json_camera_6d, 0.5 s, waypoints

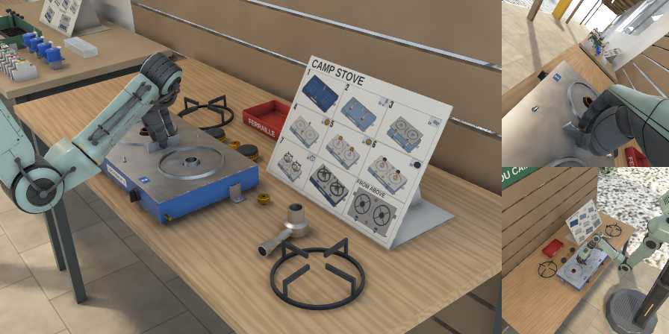R -223 -69 1526, 17 78 60, -46 -48 75, 10, tips 20 42 149, 27 71 150, 5 71 150, -16 71 145. Base. Camera 1558, -6 -88 -47
{"arm": {"position": [-0.223, -0.069, 1.526], "rotation": [-0.871, 0.406, -0.277, -0.461, -0.479, 0.747], "gripper": 0.010, "thumb": [0.020, 0.042, 0.149], "index": [0.027, 0.071, 0.150], "middle": [0.005, 0.071, 0.150], "ring": [-0.016, 0.071, 0.145]}, "base": [0.000, 0.000, 0.000]}

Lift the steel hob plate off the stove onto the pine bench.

{"arm": {"position": [-0.223, -0.064, 1.528], "rotation": [-0.870, 0.408, -0.276, -0.461, -0.479, 0.747], "gripper": 0.000, "thumb": [0.020, 0.054, 0.145], "index": [0.027, 0.060, 0.148], "middle": [0.005, 0.063, 0.148], "ring": [-0.016, 0.069, 0.145]}, "base": [0.000, 0.000, 0.000]}
